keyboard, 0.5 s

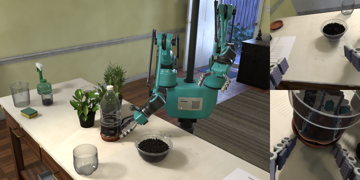R -62 802 1347, -74 67 -6, -9 0 100, 77. L 394 540 1351, -51 50 -70, -81 0 59, 112. Camera 833, 0 38 92, 100 -1 0

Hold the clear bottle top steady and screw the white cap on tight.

R> a58 s29 e2 x1
